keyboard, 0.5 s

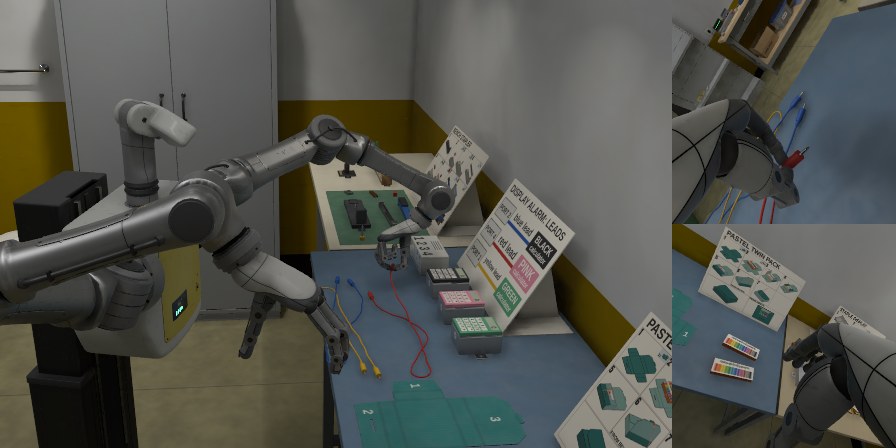R -51 508 844, 0 100 0, 99 0 -15, 104, tips 9 -10 133, 25 112 135, 6 113 135, -11 113 131. L 161 817 1775, -5 97 -25, 98 0 -20, 0, tips 18 -42 121, 19 -62 122, 7 -48 68, -11 -46 60. Base. Camera 886, 1 36 93, 100 -1 0

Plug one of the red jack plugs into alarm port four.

L> d12 r12 w37 e19 thumb 0 -1 0 index 0 1 0
